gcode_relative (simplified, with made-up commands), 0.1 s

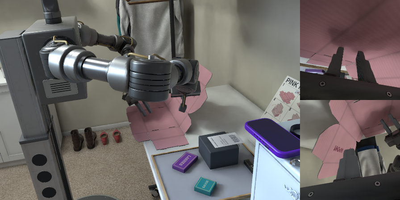R 516 -174 1018, 17 75 -64, -98 21 0, 0. L 396 47 858, 37 -52 -77, 88 47 11, 26. Base. Camera 187 -1186 1491, 17 90 -41, 97 -22 -8

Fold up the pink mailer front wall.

T1 G91 G1 X-19.2 Y5.2 Z-11.2 A-0.3 B0.1 C-2.4 S0.0
T2 G91 G1 X12.2 Y2.6 Z0.0 A3.8 B2.2 C-4.5 S26.1
